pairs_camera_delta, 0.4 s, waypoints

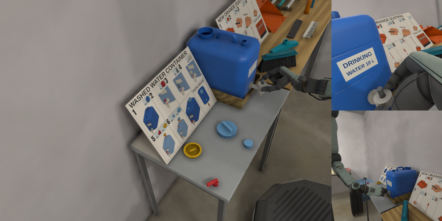R 451 -121 1237, -74 33 58, 7 -83 56, 19, tips 20 29 148, 20 80 150, 8 53 76, -14 51 68. Camera 935, -10 -69 -71

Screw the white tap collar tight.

position x=-1 y=+0 z=+0 rotation rx=+0.3 ry=-0.1 rz=-0.1 grip=+5 thumb thumb_x=+0 thumb_y=-3 thumb_z=+0 index index_x=+0 index_y=+4 index_z=+0 middle middle_x=+0 middle_y=-1 middle_z=+0 ring ring_x=+0 ring_y=+0 ring_z=+0
